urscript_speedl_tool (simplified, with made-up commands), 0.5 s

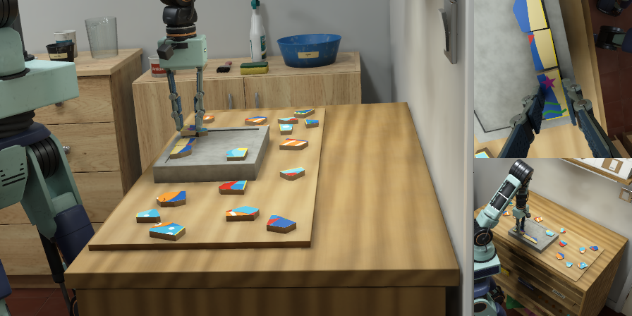R -136 404 1656, -1 100 1, -99 -1 12, 29. Base. Camera 491, -2 29 96, 100 7 0

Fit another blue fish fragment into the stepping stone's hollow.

speedl(in_tool([-0.001, 0.000, 0.031, 0.00, 0.00, 0.00]), a=5)
rq_move(255)
set_base([0.000, 0.000, 0.000])
